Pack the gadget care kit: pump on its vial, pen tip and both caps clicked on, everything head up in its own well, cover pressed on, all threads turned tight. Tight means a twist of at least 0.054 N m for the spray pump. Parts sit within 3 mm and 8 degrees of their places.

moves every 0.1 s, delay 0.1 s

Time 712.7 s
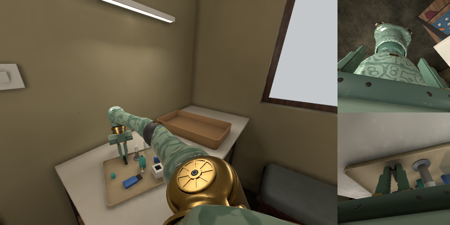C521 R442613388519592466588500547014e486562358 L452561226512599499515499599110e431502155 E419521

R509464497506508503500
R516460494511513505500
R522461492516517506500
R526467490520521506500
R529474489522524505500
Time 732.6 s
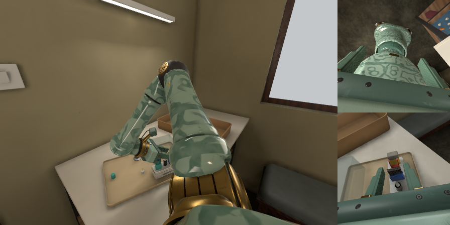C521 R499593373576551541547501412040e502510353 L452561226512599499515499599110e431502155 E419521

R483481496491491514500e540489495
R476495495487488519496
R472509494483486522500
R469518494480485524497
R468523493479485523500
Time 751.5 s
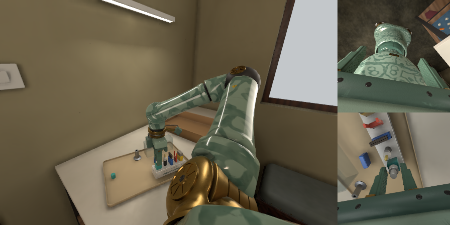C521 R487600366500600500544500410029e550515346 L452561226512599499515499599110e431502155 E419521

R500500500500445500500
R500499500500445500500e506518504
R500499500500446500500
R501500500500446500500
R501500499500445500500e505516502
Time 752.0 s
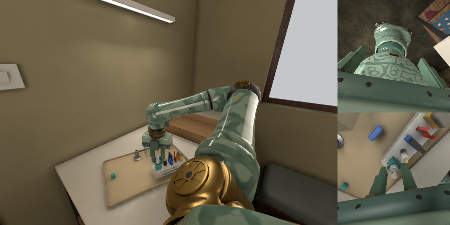C521 R486600366500600499600500492029e554525348 L452561226512599499515499599110e431502155 E419521

R501499499500446500500
R500499500500446500500
R500500500500445500500e504515502
R500500500500447500500
R500500500500458500500
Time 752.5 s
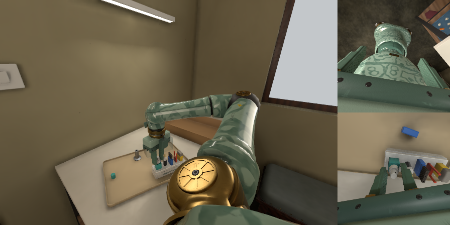C521 R487600366501600500557500582029e556534349 L452561226512599499515499599110e431502155 E419521

R501499500500470500481e501511501
R501499500500483500500
hold
hold
R500500500500502500500
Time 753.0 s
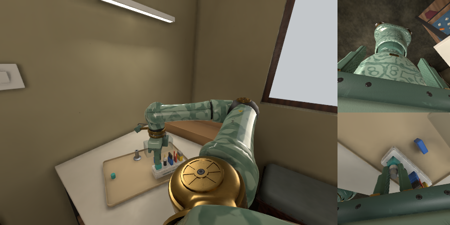C521 R487600366501600500512500599018e556538350 L452561226512599499515499599110e431502155 E419521

R500500500500512500500
R500500500500524500500
R501500499500538500500
R501500499500549500500e499487498
R501500500500553500500
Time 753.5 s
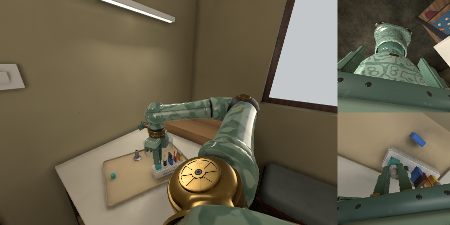C521 R486600366501600500546500589018e556535350 L452561226512599499515499599110e431502155 E419521

R500500500500555500500e497486498
R500500499500555500500
R500500500500555500500
R500500500500554500500e496486498
R500500500500554500500
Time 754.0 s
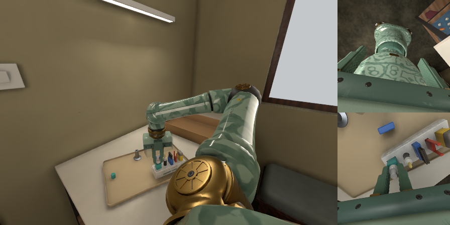C521 R487600366500600499600500507018e554526348 L452561226512599499515499599110e431502155 E419521

R500501500501555500500
R500501500501555500500e494484497
R501501500500554500500
R501501500500554500500
R501501500500555500500e491482496
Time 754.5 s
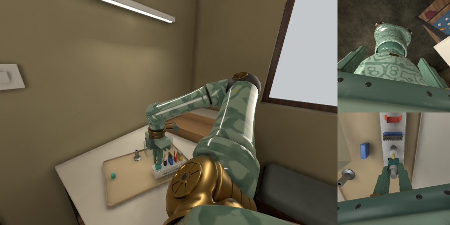C521 R486600366500600500557500418018e551517347 L452561226512599499515499599110e431502155 E419521

R501501500500555500500
R501501500500554500500
R501501500500555499500e485481496
R501501500500555499500
R501501500500552500500
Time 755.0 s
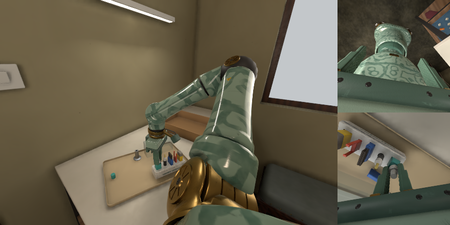C521 R486600366500600501458500409018e544507344 L452561226512599499515499599110e431502155 E419521

R501501500500543500500
R501501500500531499500
R501501500500517499500
hold
R502501500500501500500
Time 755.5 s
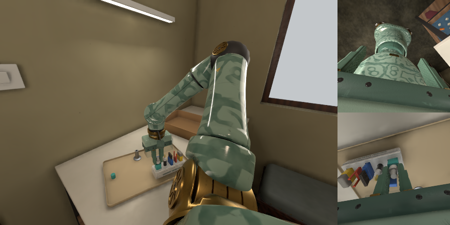C521 R486600366500600501410500457018e537499342 L452561226512599499515499599110e431502155 E419521

hold
R501501500500499500511
hold
hold
hold
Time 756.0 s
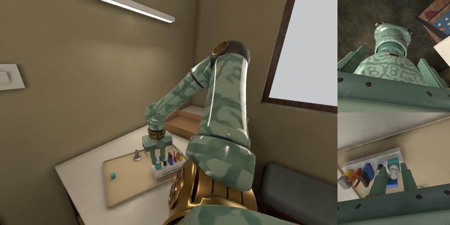C521 R486601366500600501410500457029e537499342 L452561226512599499515499599110e431502155 E419521

R501499499500498499500
R501500500500489500500
R500500500500476500500
R500499500500462500500
R500499500500451500500
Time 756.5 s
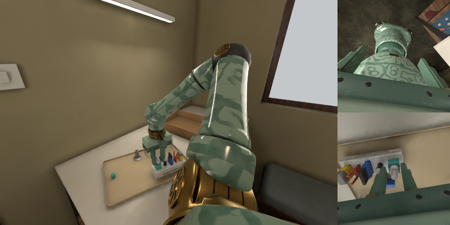C521 R487601366500600501419500442029e538501343 L452561226512599499515499599110e431502155 E419521

R500500500500446500500e519523507
R500500500500445500500
R500499500500446500500
R500499500500446500500
R500500500500446500500e511521505
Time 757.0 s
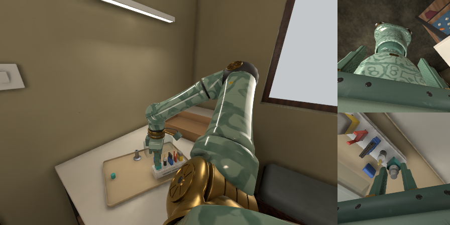C521 R486601366500600500504500400029e547512346 L452561226512599499515499599110e431502155 E419521

R501500500500445500500
R501499500500445500500
R500499500500446500500e507517504
R500500499500446500500
R500500500500446500500
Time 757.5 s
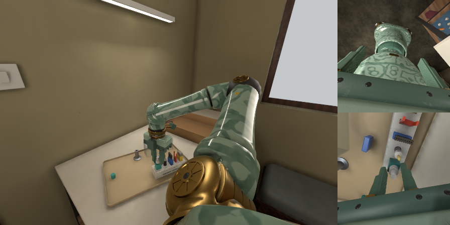C521 R486601366499600500588500453029e553522348 L452561226512599499515499599110e431502155 E419521

R500500500500445500500e504517503
R501499499500445500500
R501499499500446500500e504516502
R501500500500446500500
R500500500500445500500e502516502
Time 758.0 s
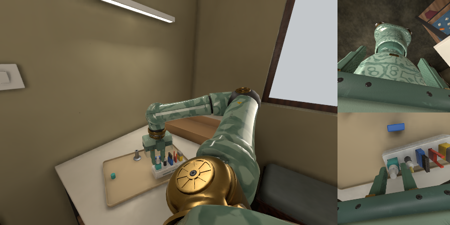C521 R486601366500600499586500551029e555531349 L452561226512599499515499599110e431502155 E419521

R500499500500447500500
R500499500500456500500
R501499500500469500486
R501500500500484500500
R500500500500495500500
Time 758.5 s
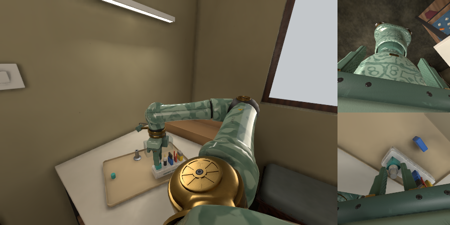C521 R487600366500600500517500599024e556537350 L452561226512599499515499599110e431502155 E419521

hold
R500500500500502500500
R500500499500511500496e501501500
R500500499500522500500
R500501500500535500500
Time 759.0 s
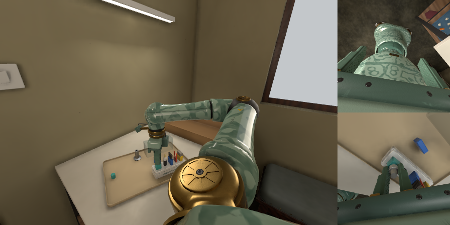C521 R486601366501600500519500598019e556537350 L452561226512599499515499599110e431502155 E419521

R500501500500547500500e498488499
R500501500500551500500
R500501500500551500500
R500501500500552500500e498488498
R500501500501552500500
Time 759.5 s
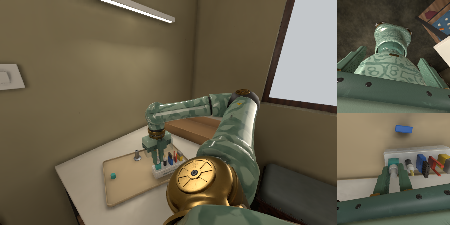C521 R486601366500600499586500552019e555530349 L452561226512599499515499599110e431502155 E419521

R500501500501551500500
R500501500500552500500e496486498
R500501500500552500500
R501501500500552500500
R501502500500552500500e494485497
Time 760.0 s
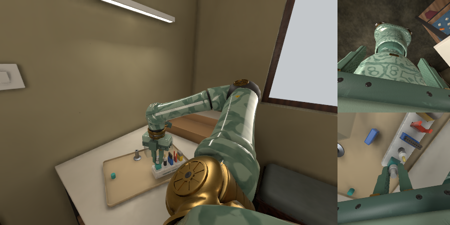C521 R486601366500600500591500458019e553523348 L452561226512599499515499599110e431502155 E419521

R500502500500552500500
R500502500500551500500
R501502500500551500500e491484497
R501502500500552500500
R501502500500552500500
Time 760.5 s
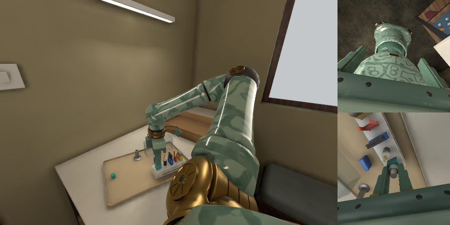C521 R486601366500600500515500401019e548514346 L452561226512599499515499599110e431502155 E419521

R501502500500552500500e487483496
R501502500500551500500
R501503500500551500500
R501503499500551500500
R501503499500549500500
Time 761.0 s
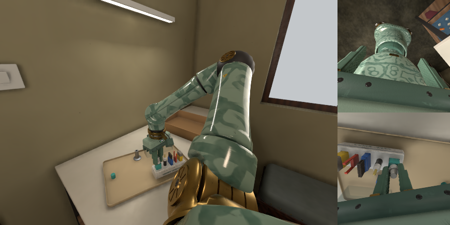C521 R486601367500600501427500432019e541504343 L452561226512599499515499599110e431502155 E419521

R501503499500544500500
R501503499499535499505e488493498
R501502500499527499500e498501501
R501501500500519500500
R501501500500513500500
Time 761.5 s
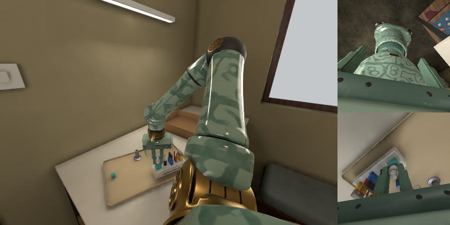C521 R487601366501600500400501499019e534497341 L452561226512599499515499599110e431502155 E419521

R501501500500507500500
hold
hold
R501501500500500499510
R501500500500500499507
